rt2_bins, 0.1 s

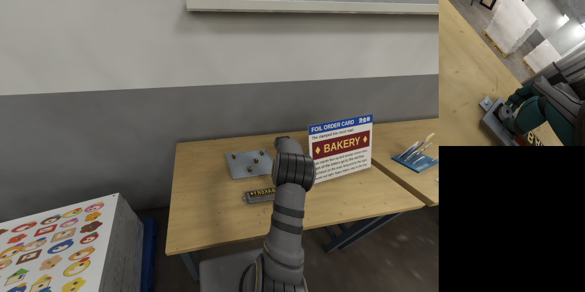R 370 -238 38, 0 0 -100, -100 -2 0, 16, tips 7 26 103, 21 54 105, 5 54 105. Base. Camera 24 143 625, 76 -14 -63, -18 -98 0

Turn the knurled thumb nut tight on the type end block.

0 128 127 128 128 128 118 252 129 128 128 128 128 128 128 128 128 128 128 128
